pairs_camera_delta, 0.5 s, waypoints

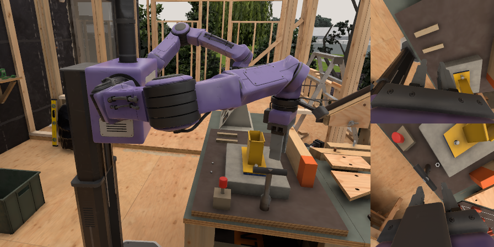R 254 76 683, -1 94 34, 57 -27 78, 42. L 225 -103 1153, -14 97 19, 76 23 -61, 27. Base. Camera 504, 1 -94 -34

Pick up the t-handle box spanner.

R: position x=-18 y=+21 z=-1 rotation rx=+0.0 ry=-22.5 rz=-8.0 | L: position x=+0 y=+0 z=+0 | base forward=+0 left=+0 turn_left=+0.0
